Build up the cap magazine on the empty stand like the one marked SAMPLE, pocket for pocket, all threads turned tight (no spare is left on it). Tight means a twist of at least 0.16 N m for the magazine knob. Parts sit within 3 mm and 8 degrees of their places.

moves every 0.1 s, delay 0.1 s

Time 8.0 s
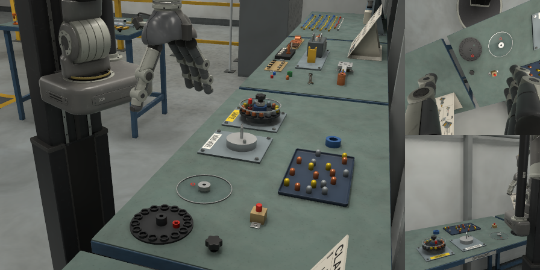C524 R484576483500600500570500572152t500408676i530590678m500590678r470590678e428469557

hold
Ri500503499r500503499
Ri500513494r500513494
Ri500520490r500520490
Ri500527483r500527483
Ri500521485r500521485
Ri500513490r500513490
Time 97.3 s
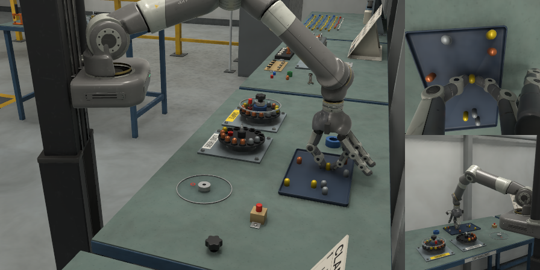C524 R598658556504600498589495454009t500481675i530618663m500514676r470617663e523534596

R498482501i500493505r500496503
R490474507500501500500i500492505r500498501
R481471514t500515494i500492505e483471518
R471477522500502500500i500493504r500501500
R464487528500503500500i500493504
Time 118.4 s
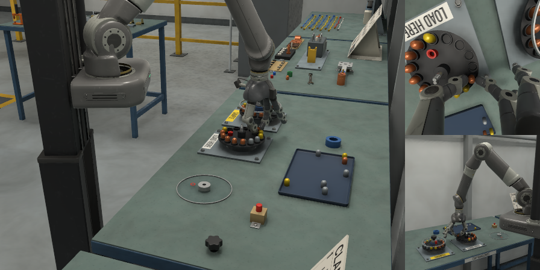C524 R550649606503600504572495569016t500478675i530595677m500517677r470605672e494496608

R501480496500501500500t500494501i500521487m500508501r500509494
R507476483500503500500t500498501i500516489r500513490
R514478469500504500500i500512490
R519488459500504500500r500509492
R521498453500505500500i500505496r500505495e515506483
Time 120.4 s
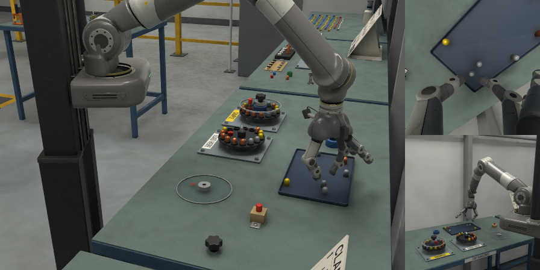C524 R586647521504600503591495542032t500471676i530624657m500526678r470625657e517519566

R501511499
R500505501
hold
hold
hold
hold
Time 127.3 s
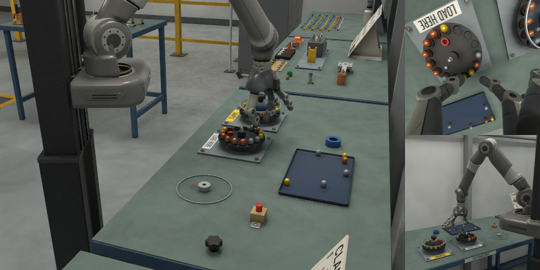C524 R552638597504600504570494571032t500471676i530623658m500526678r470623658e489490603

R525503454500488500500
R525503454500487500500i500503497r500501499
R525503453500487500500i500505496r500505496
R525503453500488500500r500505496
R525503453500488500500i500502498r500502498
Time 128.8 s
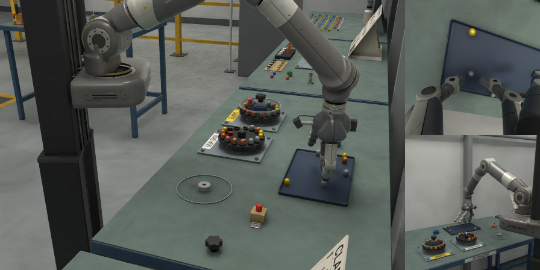C524 R588649529500600506513494599032t500471676i530624657m500526678r470623658e516519558

hold
R500501500
R500500500
hold
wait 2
R500505500t500505500m500495500r500501499
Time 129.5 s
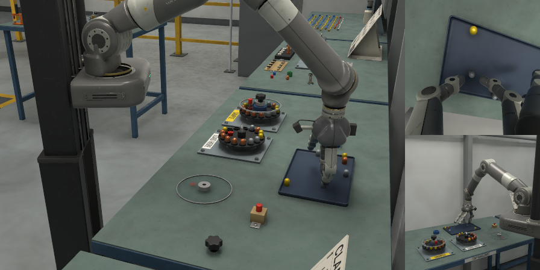C524 R588651529501600505513495599032t500471676i530624657m500526678r470623658e517521558

R500511500t500509500m500492500
R500514500t500506498i500498501m500491497r500500499
R501513500t500503500i500500499m500497500r500502498
R500510500t500505500i500501499m500496500
R500506500m500498501
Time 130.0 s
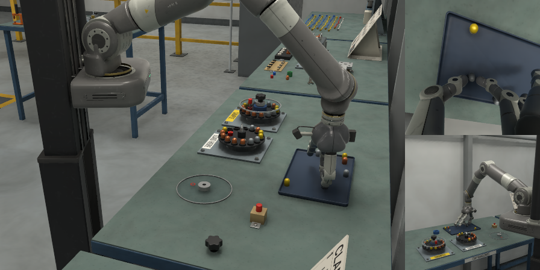C524 R588656530500600505513495599017t500478675i530623658m500518677r470621661e518525557

Rt500501500m500499500
Rt500507497i500496503m500488495r500500499
Rt500513495i500493506m500479491r500496503
R499498500t500514494i500492506m500479491r500493506
R499490500t500515494i500492506m500479491r500494505
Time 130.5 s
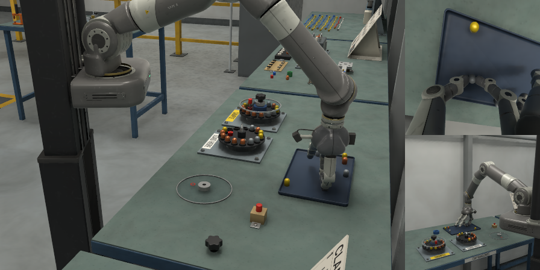C524 R588658530501600505513495599010t500481675i530621660m500515677r470618663e518525557

R499480502t500514494i500492506m500480491r500495503e495487507
R495469509500499500500i500492505r500496503
R489465519500498500500t500513495i500492505m500480492r500498501
R482473531500496500500i500492505
R477486540500495501500i500493504
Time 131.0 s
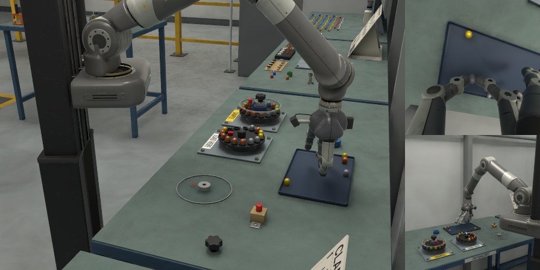C524 R586646534501600505511495599010t500482675i530609668m500515677r470608671e514515561

R475494544500495501500i500493504m500481492r500496502
R474497544500495501500t500512495i500493504m500482492r500495503
R473497544500495501500i500494503r500494503
R474497544500495501500t500511496i500495503m500483493r500495503e486482523
R474497545500494500500r500496502e486484523
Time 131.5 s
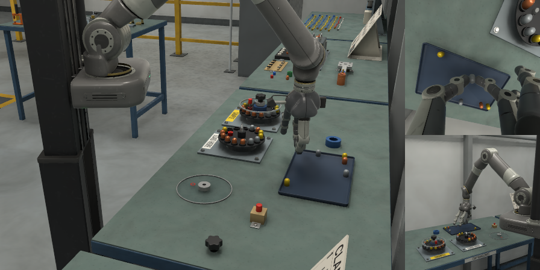C524 R572641557500600505502495600010t500482675i530598674m500515677r470603673e505501572

R474497545500494500500i500498501r500496502e485485521
R474497544501495501500r500498501e486487520
R474497543501495501500m500484493r500498501
R474498544500495501500
R474498544500494501500
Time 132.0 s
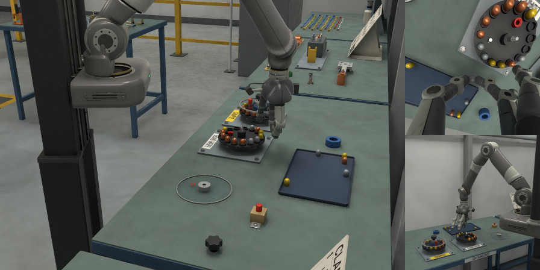C524 R558640582500600505491495599010t500482675i530595676m500515677r470598675e497493585

R474497544500494500500
R474497543500495500500
R475499541501495501500
R479503536501496501500
R485511525500497501500
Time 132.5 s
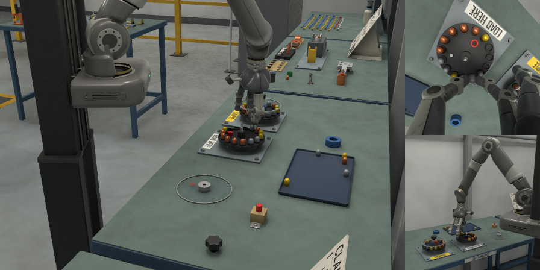C524 R543638607499600505481495598010t500482675i530595676m500515677r470598675e489488595

R491517515500498500500
R496516506
R499510501
R500504500
R500501500
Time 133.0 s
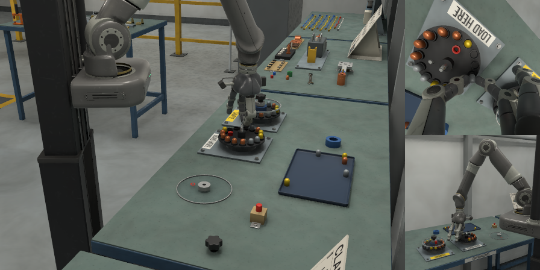C524 R539645615499600505478495597010t500482675i530595676m500515677r470598675e491491599

hold
hold
hold
R500502500
R500504500
R501505500
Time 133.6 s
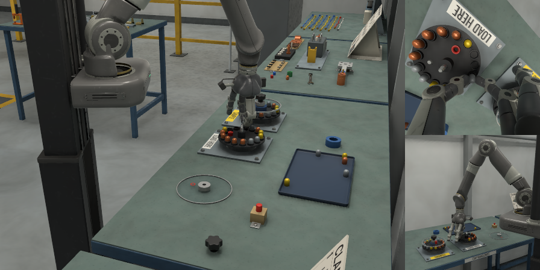C524 R539646615499600505478495597010t500482675i530595676m500515677r470598675e492491599

R500504500
R500504500
R500503500
R500502500
hold
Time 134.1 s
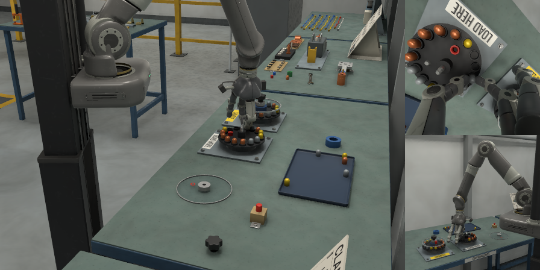C524 R539649615499600505478495597010t500482675i530595676m500515677r470598675e494493600

hold
R500501500t500508497m500488495r500499500
R500501500500499500500t500503499m500496498
Rt500499500m500501500r500501500
Rt500498500m500502500r500501500
Rt500496500m500502500
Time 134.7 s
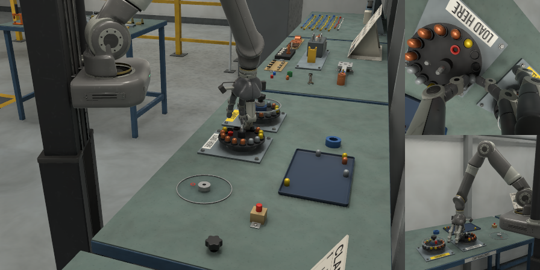C524 R539649615499600505477495597012t500481675i530595676m500516677r470597675e494493600

R500499500t500495500m500503500
R500491499t500490500i500514492m500508500r500513492
R502482497500501500500i500517491r500519488e488490500
R511476489500503500500t500495500i500517490m500506500r500520487
R521476480500505500500i500514490r500514489
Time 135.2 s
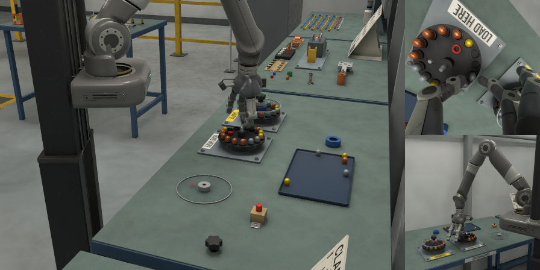C524 R539645614499600505478495597028t500473675i530606671m500524678r470609669e491490599

R530487471500507500500t500500501i500513490r500508493
R535498466500509500500r500505496
R537503465500509501500i500506495r500503497
R536503465500508500500
R536502465500509500500r500501499
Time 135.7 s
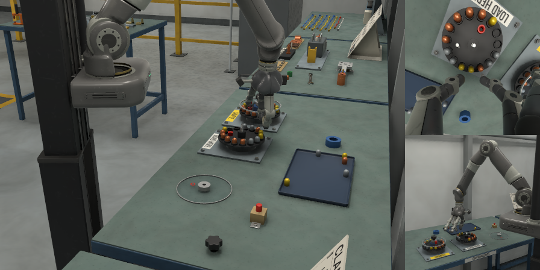C524 R555639599499600505491495599032t500471676i530623658m500526678r470624658e495492592

R536502465500509500500
R536503465500508499500e518518490
R536503465500508499500e518519490
R536502465499509499500
R536502465499509499500
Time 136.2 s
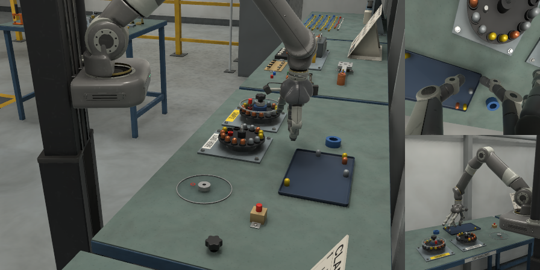C524 R576640579500600506508494600032t500471676i530624657m500526678r470625657e506502585

R536503465500508499500
R536503464500508499500
R535503464500509499500
R535503466500509500500
R533505469500508499500
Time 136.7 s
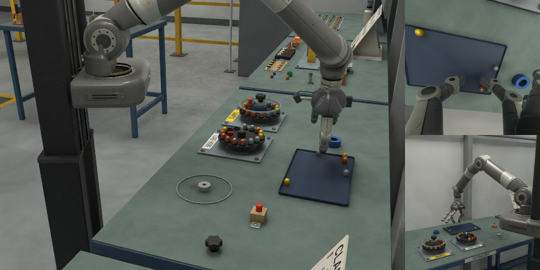C524 R596642558501600505525495597032t500471676i530624657m500526678r470625657e516516576

R529508472500506499500
R519514481500504499500
R510519490500503499500
R504516497
R502510500
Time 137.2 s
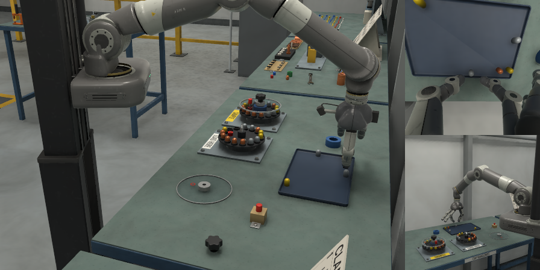C524 R608648546501600505535495593032t500471676i530624657m500526678r470625657e524534568

R500504500
hold
hold
hold
hold
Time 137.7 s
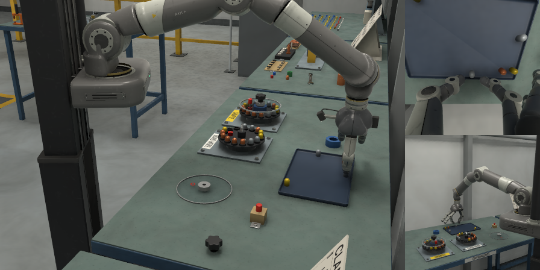C524 R609651545502600505535495593032t500471676i530624657m500526678r470625657e524535568

R500506500t500509500m500493501
R500511500t500512500m500489501
R500514500t500503499m500498499
R500514500t500510497i500497503m500487495r500496504
R500510499t500503499i500500501m500495499r500500501
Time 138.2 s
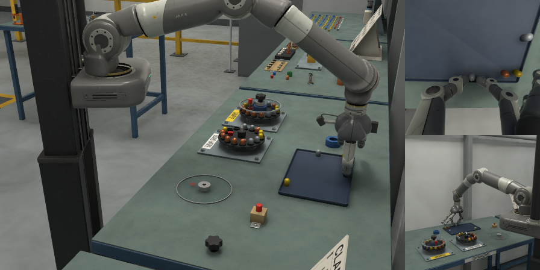C524 R609656546501600505535495593017t500479676i530624657m500519678r470625657e525538567

R501505499t500510497i500496504m500485496r500496504
R500503500t500516494i500493506m500477490r500495504
Rt500519492i500491507m500472486r500491507
Rt500516493i500492506m500475488r500492506
R499500500t500515494i500495504m500476489r500492506
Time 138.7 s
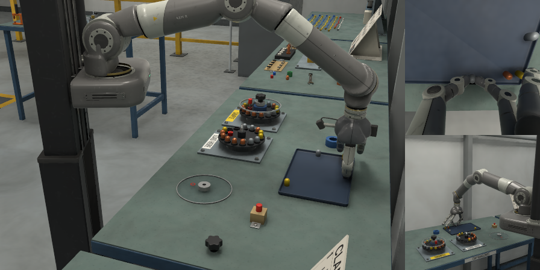C524 R609658545502600505535495593008t500483675i530613667m500514677r470616664e526540567

R499491500t500514494i500498501m500478490r500492505
R498480502500499500500t500513495m500479491r500492505
R491468508500497500500i500499501m500480491r500492505e491470511
R482464516500495500500t500512495i500495503r500492505
R472473526500492500500r500493504
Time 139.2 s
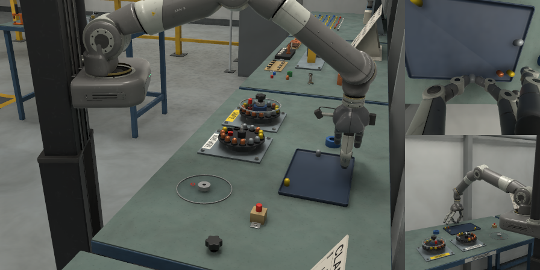C524 R606647548502600505532494595009t500483675i530609670m500515677r470604672e523532569

R463487533500490501500i500497502m500481492r500496502
R460494536500489501500t500511496i500497501r500498501
R460496536500489501500i500498501r500498501
R460497536500489501500
R460498535500488501500i500497501m500482492
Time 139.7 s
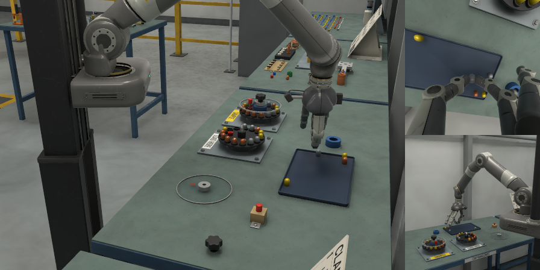C524 R586641566501600505513494599009t500483675i530602673m500515677r470598675e512510578

R460498535500488501500
R460497535500489501500t500511496i500497501m500483493r500499500
R460497536500489501500t500510496i500496502e479480517
R460497536500489501500i500496502r500499500
R460497535500489501500r500498501
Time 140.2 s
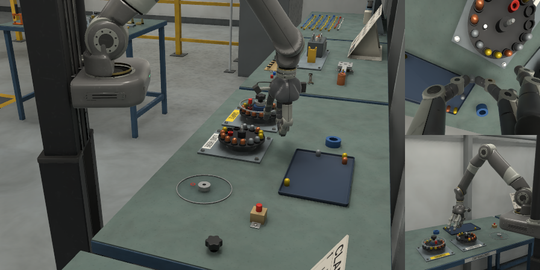C524 R563640586500600505491495599009t500482675i530597675m500515677r470597676e501496586

R460497534500489501500
R460498535500489500500
R461498536500489500500
R463499534500489501500
R466501529500490501500
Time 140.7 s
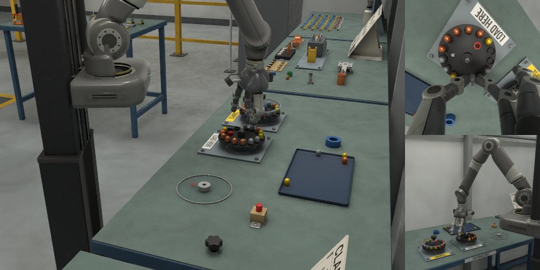C524 R541639607499600505469495595009t500482675i530595676m500515677r470595676e489488593

R476510521500493501500
R486518513500496501500
R494517506
R498511501501500500500
hold
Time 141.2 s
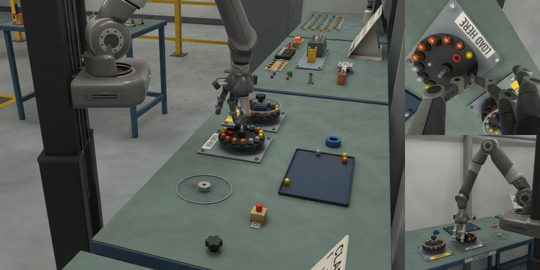C524 R532645615498600504461495592009t500482675i530595676m500515677r470595676e488488598

hold
R501500500
hold
hold
hold
R501501501
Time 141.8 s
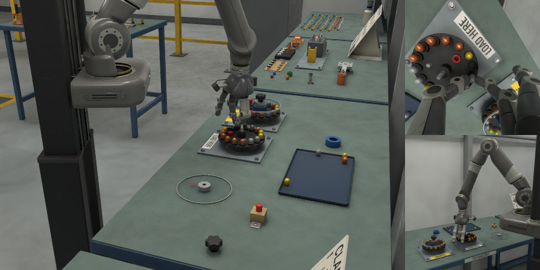C524 R532646615498600505461495592009t500482675i530595676m500515677r470595677e490489598

R502504501
R501505500
R500504500
R500504500
R500504500
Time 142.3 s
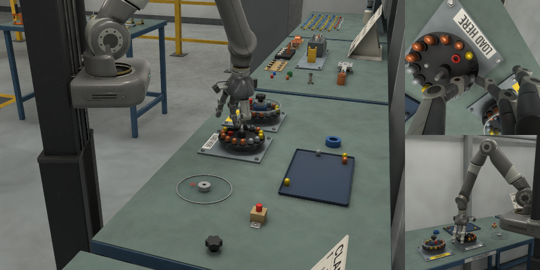C524 R532648615498600505461495592009t500482675i530595676m500515677r470595677e491490598

hold
R500502500
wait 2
R500502500500499500500t500507498m500487495
Rt500502499m500495498
Rt500499500m500501500
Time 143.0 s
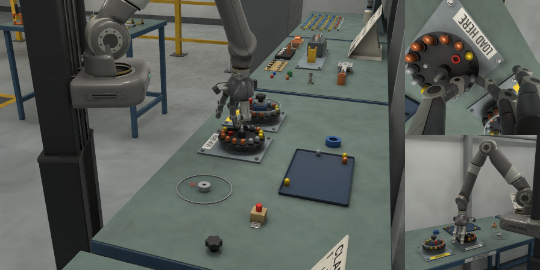C524 R532648615498600505460495592009t500483675i530595676m500515677r470595677e492491598

Rt500498500m500502500
Rt500497500m500503500
R500499500t500496500m500504500
R500490500t500490500i500514492m500508500r500514492e492494502
R501479498500501500500i500519489m500507501r500522487
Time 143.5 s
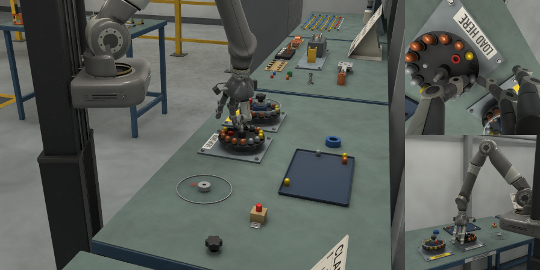C524 R532649615498600505460495592016t500479675i530595676m500518677r470595677e492491598

R503467492500503500500t500494501i500519488m500505501r500523485
R506461482500505500500i500515489m500503501r500515489
R512471468500508500500i500511491r500509493
R516486457500511501500i500508494r500505496
R519499452500512501500r500503498
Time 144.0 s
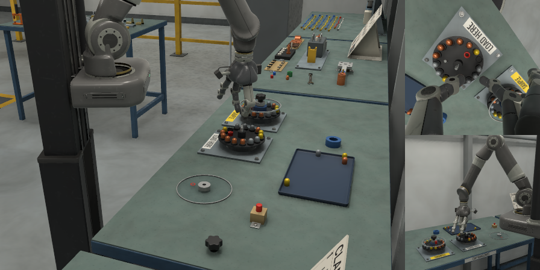C524 R535633607499600505467495594032t500471676i530620661m500526678r470622659e481482592

R519506450500513500500
R518509450499513500500e516509486
R518508451499513500500e516510487
R518508452500513500500e517511484
R519508450500513500500
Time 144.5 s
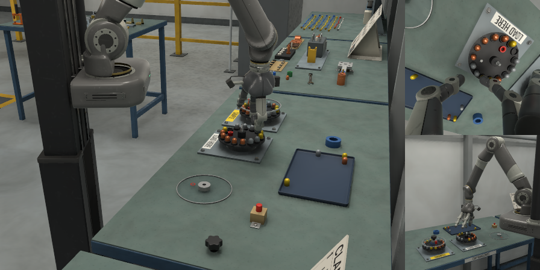C524 R545635580499600505491495599032t500471676i530624657m500526678r470624657e488486583

R518509450499513500500
R518509451499512500500i500500499
R518508452500512499500
R518508451500513499500i500502498
R517509454500512499500
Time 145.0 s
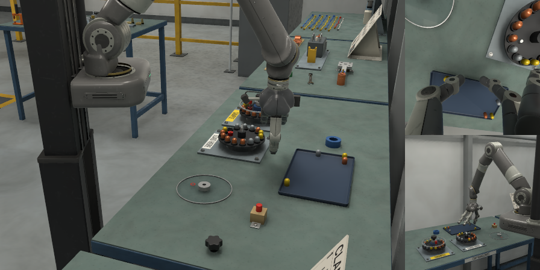C524 R555640552500600506516495599032t500471676i530621660m500526678r470624657e498493571

R515512460499510499500
R510517472499507500500e515519490
R506520484500504500500e514518493
R503517494500502499500
R501511498
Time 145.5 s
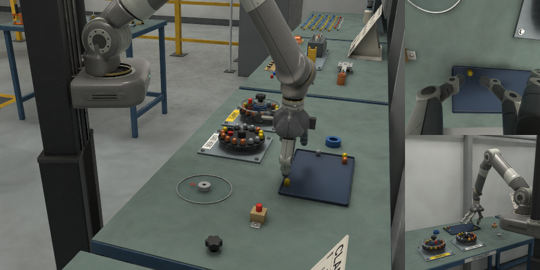C524 R562648533501600506533494594032t500471676i530623658m500526678r470624657e506504562

R499505500
hold
hold
hold
hold
R500506500t500509500i500502498m500491500
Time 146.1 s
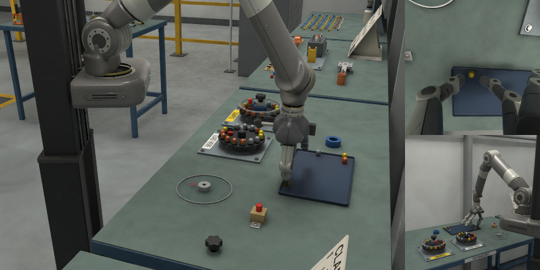C524 R562651533502600505533494594032t500471676i530623658m500526678r470624657e507505561

R500511500t500503499i500501499m500496499
R500514499t500510497i500499501m500486495r500497503
R500513500t500505500i500502498m500495500r500500499
R500510500m500498502r500501499
R500505500t500502501m500505502
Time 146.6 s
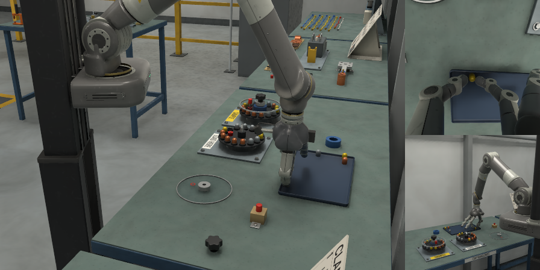C524 R562657533502600505533494594013t500479675i530622660m500515676r470623659e510509560

R500503500t500504498i500502498m500493497r500499501
R500501501t500513495i500498501m500479491r500493506
Rt500518492i500494505m500471487r500493506
R500498501t500518493i500493506r500492506
R500490500i500494504m500476489r500492506
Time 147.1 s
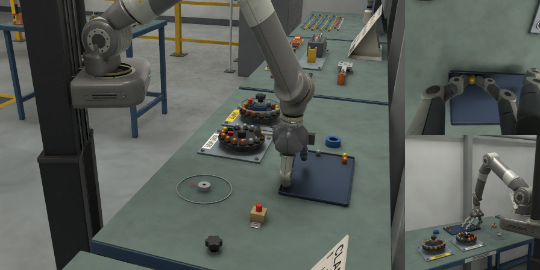C524 R562658532502600505533495594009t500481675i530616664m500513676r470620661e510510560

R499480502500499500500t500516493i500495503m500477489r500492506
R494471511500497500500t500515494i500495503m500478490r500492505
R489467523500494500500t500514495i500493504m500480491r500492505
R484473534500490500500t500513495i500492505r500492505
R480482542500488501500i500493504m500481492r500492505
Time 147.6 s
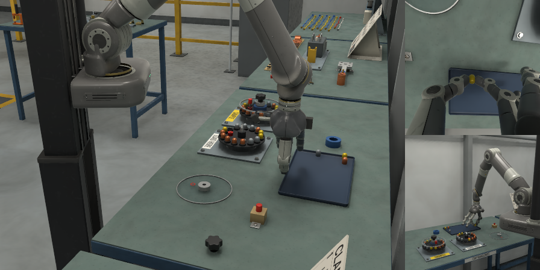C524 R560646538502600505528494596009t500482675i530607670m500514677r470607670e503500564

R479485544500488501500t500512495i500495503m500482492r500493504e482480525
R479485545500487501500m500483493e481481524
R479485545500487501500i500498501
R479486544500487500500t500511496m500484493r500498501
R479486544500487500500
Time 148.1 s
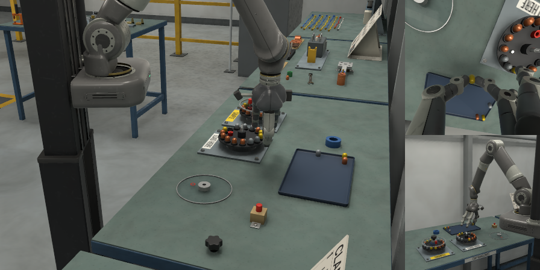C524 R549637562501600505504495600009t500482675i530600675m500514677r470599675e492488576

R479485545500487501500
R480485545500488501500
R479486545500488501500i500499500m500485494r500499500
R479487544501487501500
R479490545501487501500t500510496i500498500r500499500
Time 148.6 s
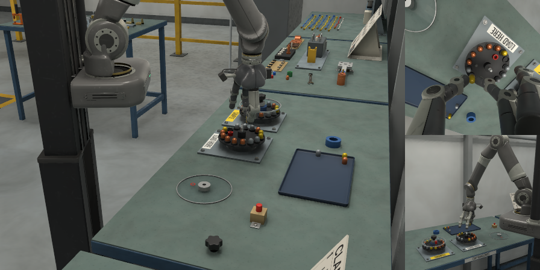C524 R537629587500600504480496598009t500482675i530598675m500514677r470597676e479480585

R480500544500488501500i500497501r500498501
R481512541500488500500e501503518
R486526531501491500500e513510518
R491534519501495500500e524516515
R496533508500498500500e525516509
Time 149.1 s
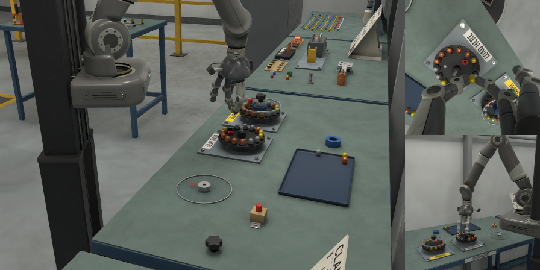C524 R527632610498600504458495591009t500482675i530595676m500514677r470595677e477480593

R498527503500499500500e522514505
R499518500e515510502
R500510500e509506500
R500505499501500500500e504503500
Re501501500
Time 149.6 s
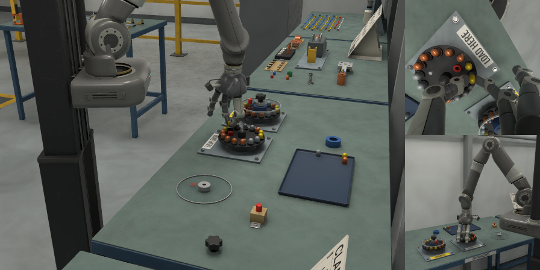C524 R526645613498600504456495590009t500482675i530595676m500514677r470594677e487487597

hold
R500499500
hold
hold
R500502500
R500504501
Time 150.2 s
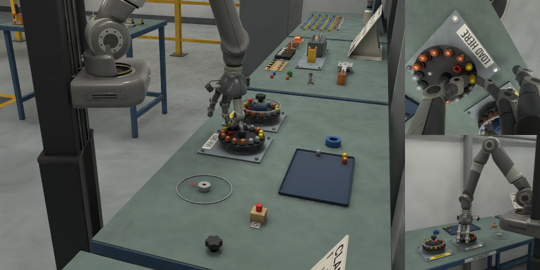C524 R526646612498600505456495590009t500482675i530595676m500514677r470594677e487487597

R500505501
R500505500
R500504499
R500503500
R500502500
